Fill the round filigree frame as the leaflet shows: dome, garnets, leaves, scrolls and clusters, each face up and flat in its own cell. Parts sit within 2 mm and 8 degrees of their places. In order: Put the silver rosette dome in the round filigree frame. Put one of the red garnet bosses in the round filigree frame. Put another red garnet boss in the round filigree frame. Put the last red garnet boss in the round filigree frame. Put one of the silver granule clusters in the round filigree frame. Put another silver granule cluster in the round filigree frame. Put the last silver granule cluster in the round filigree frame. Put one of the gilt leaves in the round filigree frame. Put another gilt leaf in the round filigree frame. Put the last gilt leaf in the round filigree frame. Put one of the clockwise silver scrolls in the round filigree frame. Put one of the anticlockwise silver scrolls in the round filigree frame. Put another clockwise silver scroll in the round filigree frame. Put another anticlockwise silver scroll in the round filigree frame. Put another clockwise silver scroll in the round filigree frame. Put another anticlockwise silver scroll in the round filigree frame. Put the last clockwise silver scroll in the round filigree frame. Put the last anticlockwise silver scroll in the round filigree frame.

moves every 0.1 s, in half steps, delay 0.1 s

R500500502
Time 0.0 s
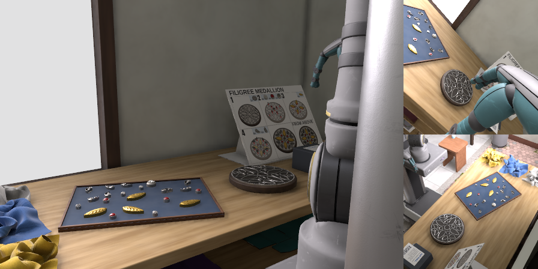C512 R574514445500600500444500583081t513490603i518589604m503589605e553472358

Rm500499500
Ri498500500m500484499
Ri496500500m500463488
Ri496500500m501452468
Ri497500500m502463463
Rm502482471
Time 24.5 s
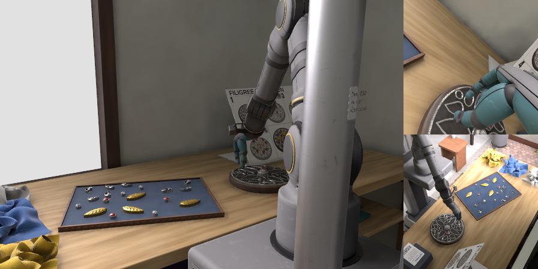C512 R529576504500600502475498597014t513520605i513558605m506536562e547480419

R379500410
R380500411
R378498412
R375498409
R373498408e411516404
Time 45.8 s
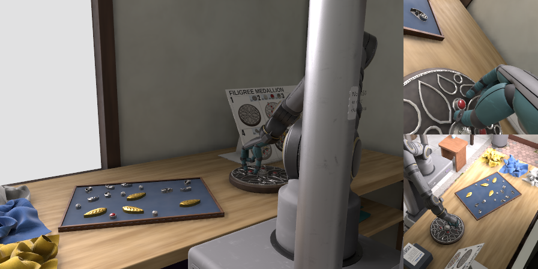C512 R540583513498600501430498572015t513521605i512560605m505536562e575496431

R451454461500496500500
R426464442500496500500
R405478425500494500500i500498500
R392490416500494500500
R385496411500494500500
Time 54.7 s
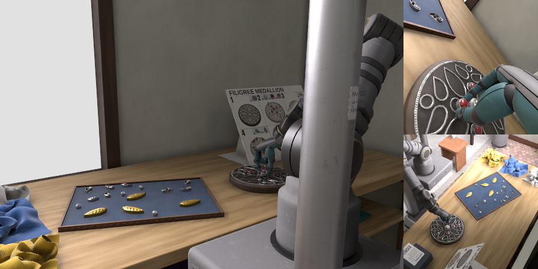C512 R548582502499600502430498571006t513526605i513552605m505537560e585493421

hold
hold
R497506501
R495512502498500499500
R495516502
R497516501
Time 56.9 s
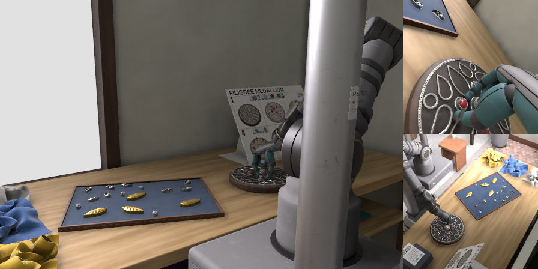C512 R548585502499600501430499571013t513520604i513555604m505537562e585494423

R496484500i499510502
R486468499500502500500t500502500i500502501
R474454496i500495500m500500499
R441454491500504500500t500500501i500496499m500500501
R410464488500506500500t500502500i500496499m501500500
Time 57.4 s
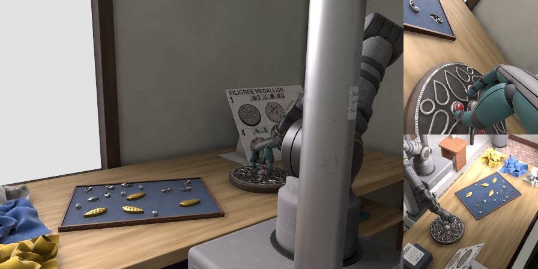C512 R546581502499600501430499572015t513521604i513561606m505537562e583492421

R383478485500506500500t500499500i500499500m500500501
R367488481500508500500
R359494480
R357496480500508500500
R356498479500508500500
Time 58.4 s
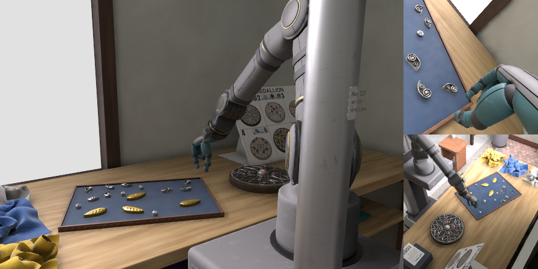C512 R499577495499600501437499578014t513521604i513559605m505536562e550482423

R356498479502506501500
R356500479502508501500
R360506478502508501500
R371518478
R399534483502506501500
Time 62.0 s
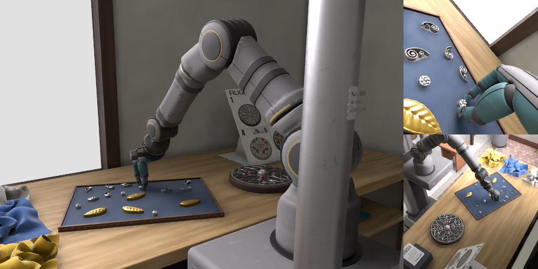C512 R459589489499600502443498582003t513527604i513549606m505537562e514493420

R502482501500502500500i500496499
R506462502500506500500
R517444507500510500500
R542434519500514500500
R572438531500520500500
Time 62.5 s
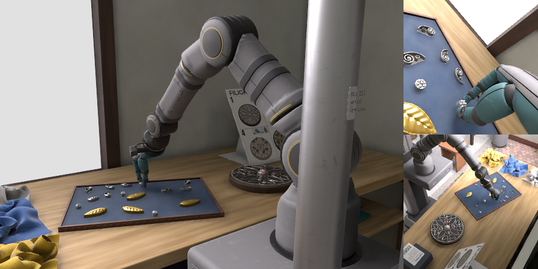C512 R459585490499600502445498583003t513526605i513548606m505537560e515492418

R602454545500524500500
R620472555498526499500
R633486560498526499500
R637494561500526500500
R638498559500526500500
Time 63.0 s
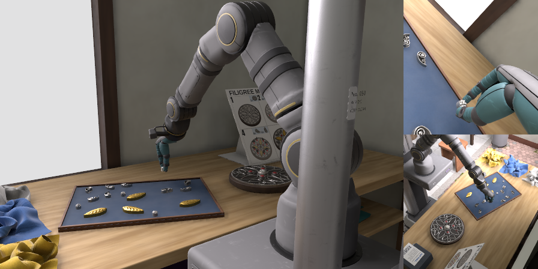C512 R477576497499600502458498591003t513526605i513548606m505537560e523486418

R638500559500528500500
R638500559500528500500
R638500559501528498500
R638500559501528498500
R637500561500526500500
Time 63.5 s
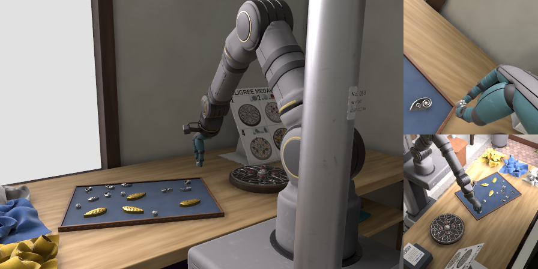C512 R503576509499600502474498597003t513526605i513548606m505537560e532485422

R637500561500526500500
R639500562500528500500
R638498559500528500500
R638500559500528500500
R634502558500526500500
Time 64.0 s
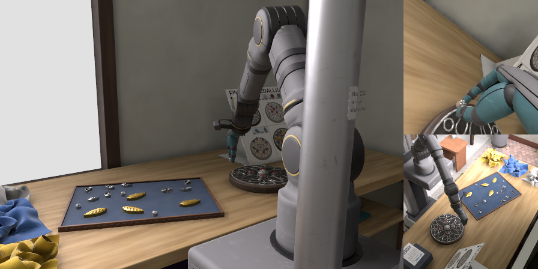C512 R528576520500600502492498600003t513526605i513548606m505537560e540487428

R625508554501524498500
R605518544501522498500
R579526534503518499500
R549528522
R525526512
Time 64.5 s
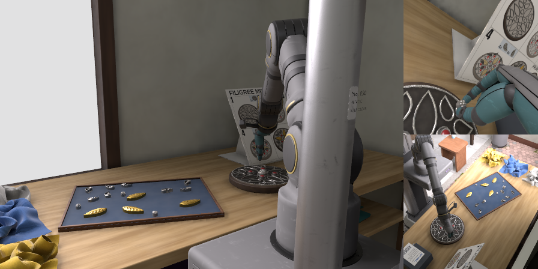C512 R551578530500600502507498600003t513526605i513548606m505537560e547492435

R511518504500502500500
hold
hold
Rt501504499m500500499
hold
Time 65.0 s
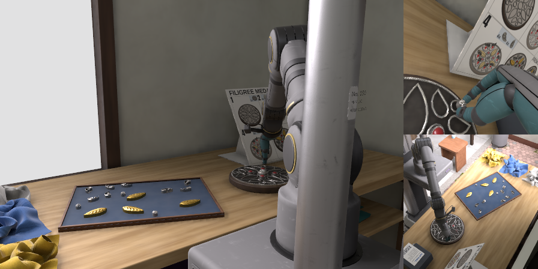C512 R554582531500600502510498599003t513526605i513548606m505537560e548495437

hold
hold
hold
R498500499
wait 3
R499506504
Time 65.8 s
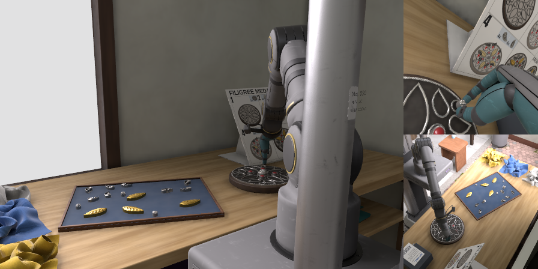C512 R554582531500600502510498599003t513527605i513548606m505537559e548495437

R499512504
R499516504
R499516504
hold
hold
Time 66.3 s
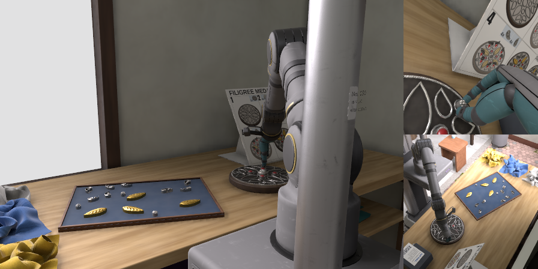C512 R554584532500600502510498599003t513527605i513548606m505537559e548496438

hold
hold
R502502501
R503502499
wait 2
R502502501
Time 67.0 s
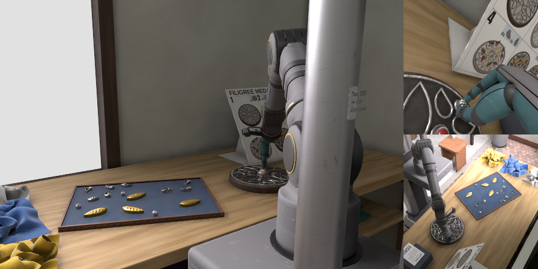C512 R554584532500600502510498599003t513527605i513548606m505537559e548496438

hold
hold
Rt500503499i500497499
Rt500501500i500499500
Rt500499500i500501500
Rt500498500i500501500
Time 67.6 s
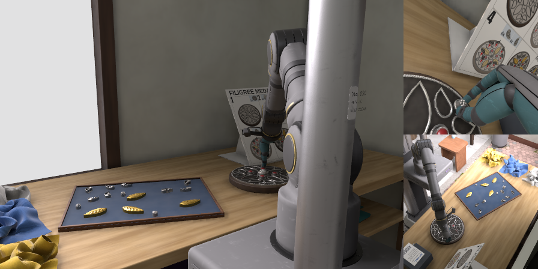C512 R554584532500600502510498599003t514527604i513549606m505537559e548496438

Rt500497500i500502500
Rt500496500i500502500
Rt499493500i499507499m500500501
Rt499492500m500500502
Rt499491501
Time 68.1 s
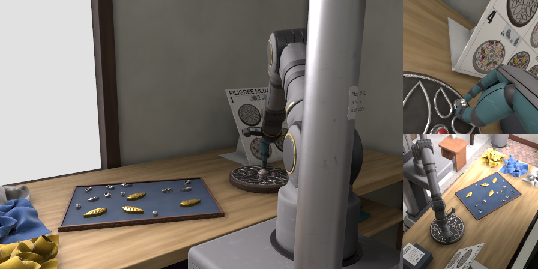C512 R554584532500600502510498599006t514525604i513552606m505537559e548496438

Rt499493501i500502500
Rt499494501m500500501
R500494500m500500501
R499486497
R488468493500496500500
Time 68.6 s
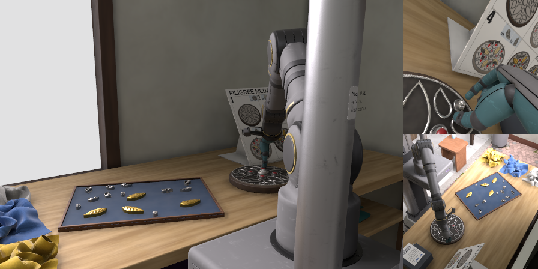C512 R554584532500600502510498599016t513518605i513556605m505537562e548496438

R471454486502492501500t500502500
R443454471500486500500t500506500
R412464456500482500500
R387478442500480500500
R373488434500478500500
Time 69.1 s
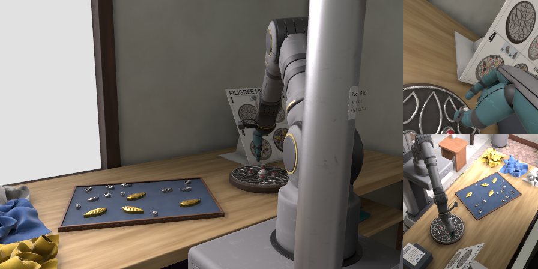C512 R545577527500600503503497600013t512521605i513556605m505537562e547491434

R368494432500476500500
R366498431498476499500
R364500430498474499500
R365500429498476499500
R363500428500476500500
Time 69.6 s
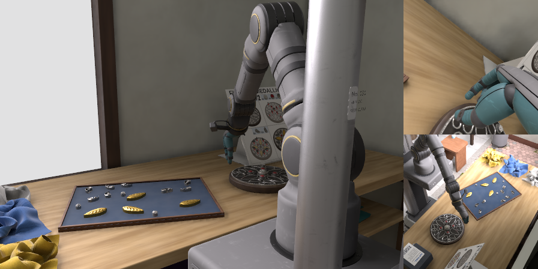C512 R520576514500600503488497599012t513522605i513556605m505537562e537485425

R365500429499476502500
R364500431499476502500
R364500431497474501500
R364500431498474499500
R364500431500476500500
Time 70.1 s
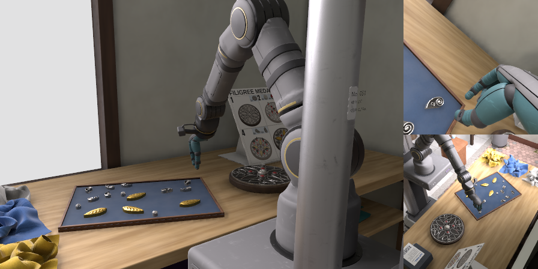C512 R495576501499600502472498596012t513522605i513556605m505537562e528483417

R364500431500476500500
R365500429500476500500
R365498429500474500500
R365500429500474500500
R372508433499476502500
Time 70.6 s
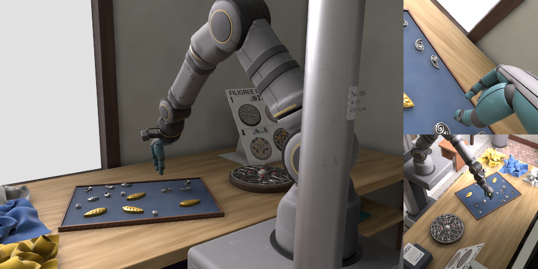C512 R469576488499600502457498590012t513522605i513556605m505537562e518485411

R380518439499478502500
R407536452499482502500
R434546465500484500500
R464546481
R482536491
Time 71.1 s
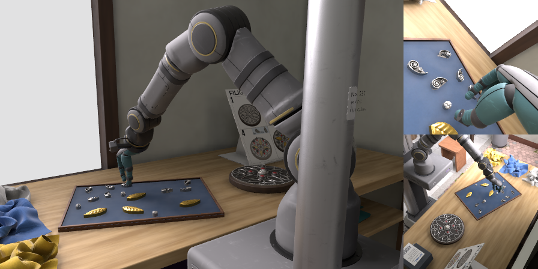C512 R450581478499600502445498584012t513522605i513556605m505537562e510490408

R494522498
hold
hold
hold
hold
hold
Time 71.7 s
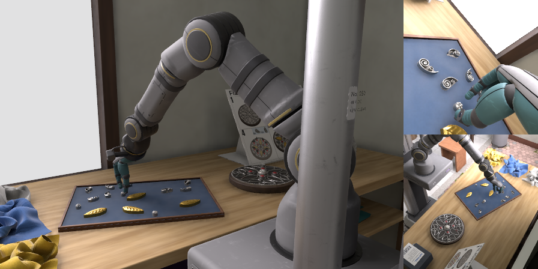C512 R448585477499600502444498583012t513522605i513556605m505537562e507492409

hold
hold
R501498503
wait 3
R502508501
R502516501500498500500
R502522501
R502522501
R502516501
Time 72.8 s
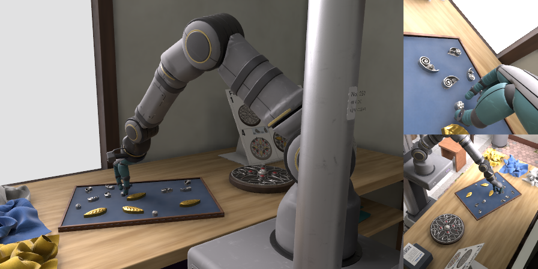C512 R448587477499600502444498583012t513522605i513556605m505537562e507493410

hold
hold
hold
Rt500505500i500495500
hold
Rt500506500i500495500
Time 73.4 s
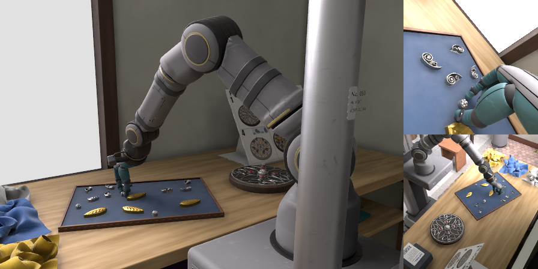C512 R448589477499600502443498582011t513522605i513556605m505537562e507494410

Rt500507500i500495500
Rt500504499i500497499m500500499
Rt500505499i500497499
Rt501505498i501496499m500500498
hold
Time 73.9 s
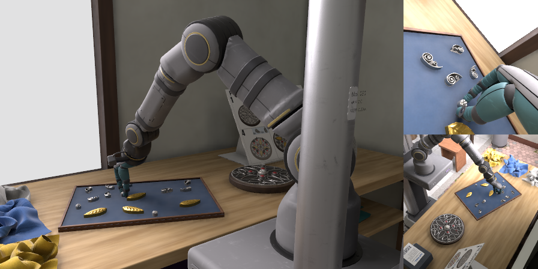C512 R448589477499600502443498582004t512527605i513550605m505537562e507494410

R502498501
R502490501t500504499
R504474501499502502500m500500499
R507452503499506502500
R525438512500512500500
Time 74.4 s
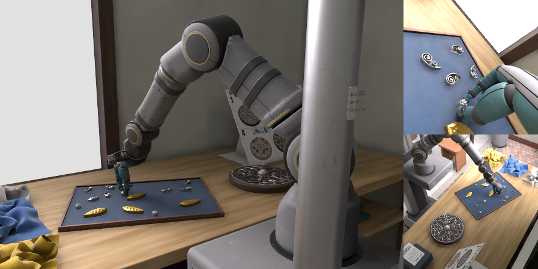C512 R448588477499600502443498582003t513528604i514550606m505537560e507493410

R552434525500520500500
R583444540500524500500
R607462549500528500500
R621478557500530500500
R629490560500530500500
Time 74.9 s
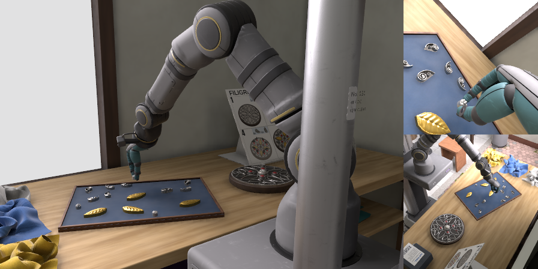C512 R458577482499600502453498588003t512528604i514550606m505537559e513487407

R633496562500530500500
R633500562498530499500
R633500562498530499500
R633500562499530497500
R633498562501530498500
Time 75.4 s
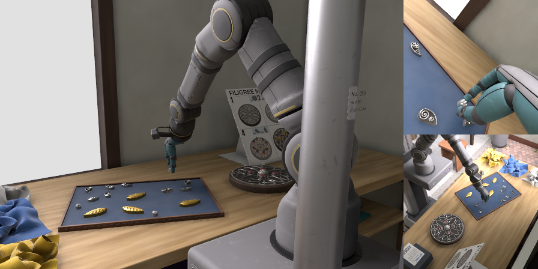C512 R483576493499600502471498596003t512528604i514550606m505537559e520484410

R633500562501530498500
R633500560500532500500
R633500562500532500500
R631502561500530500500
R625504559500528500500
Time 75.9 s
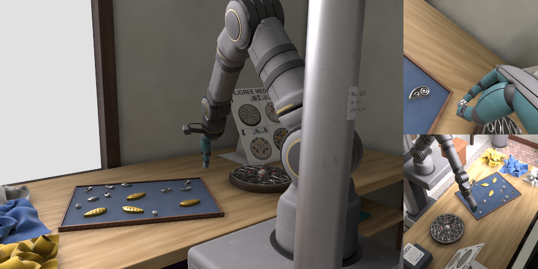C512 R507576505499600502491498600003t512528604i514550606m505537559e526483416

R611512551500526500500
R589524540500522500500
R562530527501516498500
R535530516501510498500
R516522509
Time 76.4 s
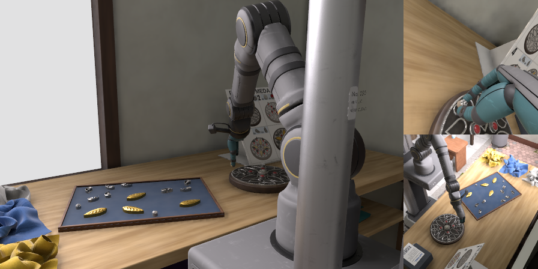C512 R527579514500600502507498600003t512528604i514550606m505537559e531486424

R505512504
hold
hold
hold
hold
hold
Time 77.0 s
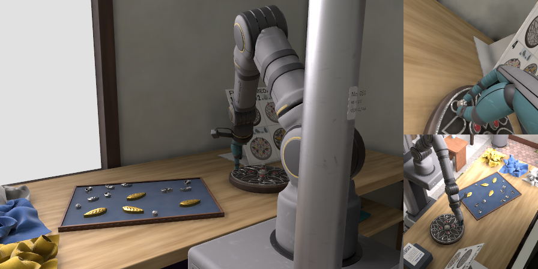C512 R529582515501600502510498600003t512528604i514550606m505537559e530488425

R500500500
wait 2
R498506499
R498512499502500501500
R498518499
R499518502
hold
R500508500
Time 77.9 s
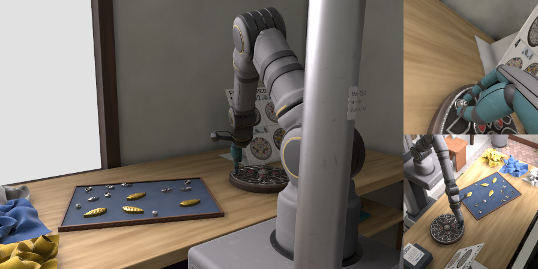C512 R529584515500600503510497599003t512528604i514550606m505537559e530489426

hold
R500502500
hold
hold
hold
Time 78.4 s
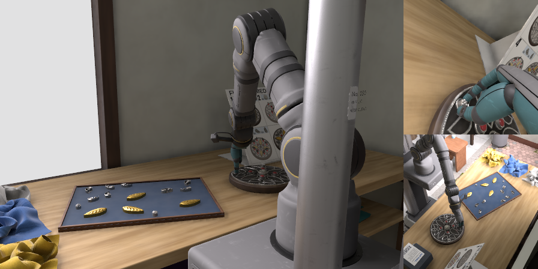C512 R529585515500600503510497599003t512528604i514550606m505537559e529489427

hold
hold
R501502503
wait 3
Rt501502500i500498500
Rt500501500i500500501
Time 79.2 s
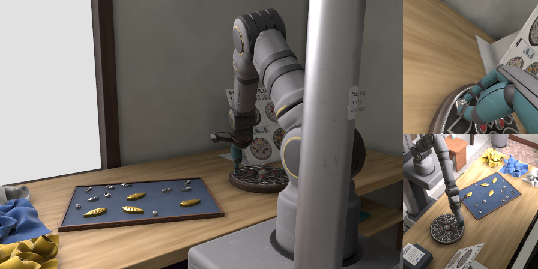C512 R529585515500600503510497599003t512528604i514550606m505537559e530489427

Rt500499500i500501500
Rt500498500i500502500
Rt500497500i500502499
Rt500496500i500503500
Rt500494500i500505500m500500501
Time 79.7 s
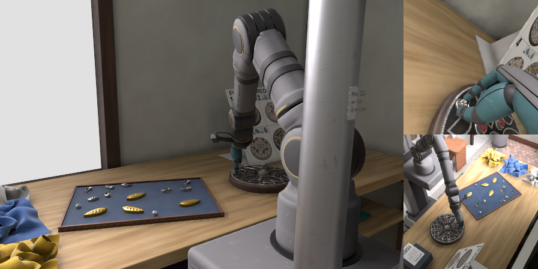C512 R529585515500600503510497599005t512527604i513552606m505537559e530489427

Rt500493500i499504500m500500502
hold
Rt499494500
R502496501m500500501
R503488499
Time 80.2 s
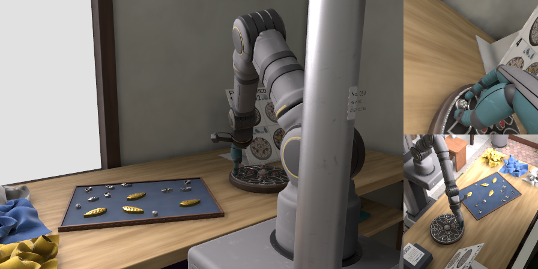C512 R529585515500600503510497599012t514522604i513556606m505537561e530489427

R495472496500498500500m500500501
R485456490500492500500t498498501
R458452477500484500500t499502501
R428458460500476500500t500504500
R400472443500470500500
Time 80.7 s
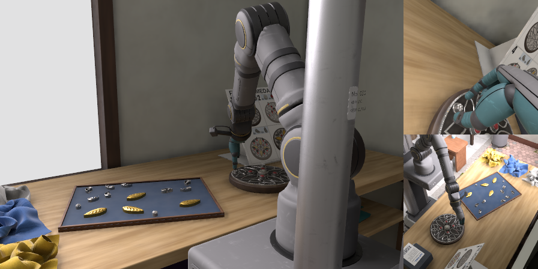C512 R526579513500600503505497600015t512519605i513556606m505537562e530486424

R382484433500466500500
R372492427500464500500
R368496426498464499500
R366498425498464499500
R365500422497464501500
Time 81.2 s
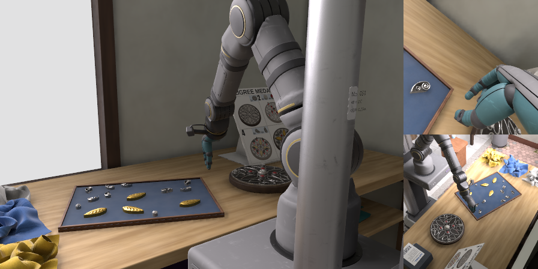C512 R504576501500600503483497599012t513522604i513556606m505537562e527482415

R365500422499462502500
R365500422499462502500
R364500424500462500500
R364500424500464500500
R365500422500464500500
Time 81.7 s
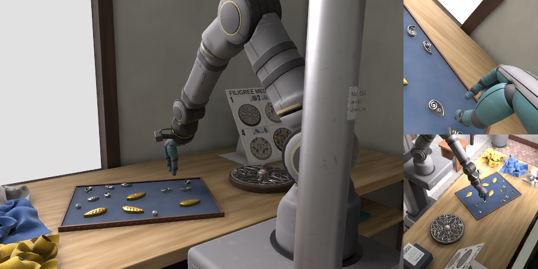C512 R478576486499600503460497592012t513522604i513556606m505537562e522482409

R365500422499464502500
R367500423497464501500
R366498425497462501500
R367498423500462500500
R366498425500462500500
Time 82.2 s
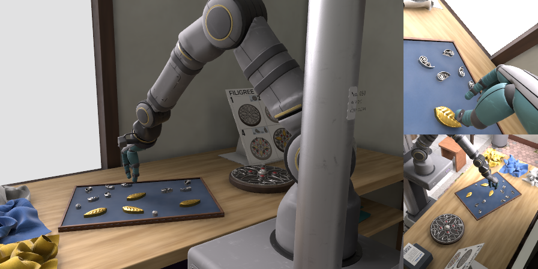C512 R453576472499600502440498580012t513522604i513556606m505537562e516484405

R371504425500464500500
R376514429499466502500
R395526441499468502500
R421542455499472502500
R451548472499480502500
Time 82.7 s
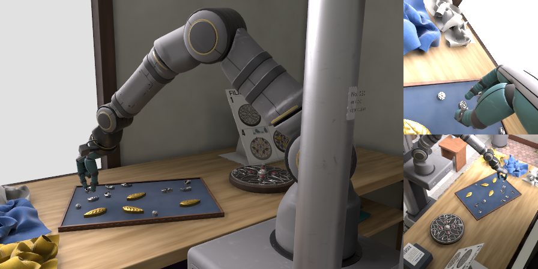C512 R429579458499600501423498564012t513522604i513556606m505537562e508490405

R475542486
R490530494
hold
hold
hold
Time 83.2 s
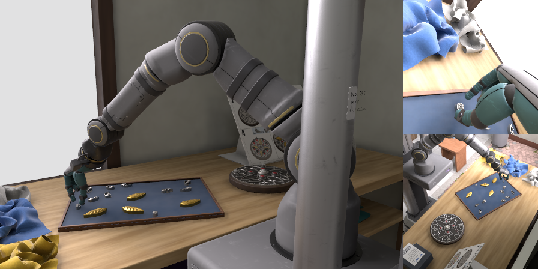C512 R424585456498600501419498559012t513522604i513556606m505537562e504495408

hold
hold
hold
R504498501
hold
R503498503
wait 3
R501506503
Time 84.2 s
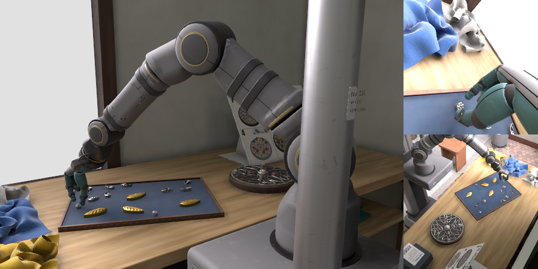C512 R425585456498600501419498559012t513522604i513556606m505537562e504495408

R503514503500498500500
R502520505
R502522505
hold
hold
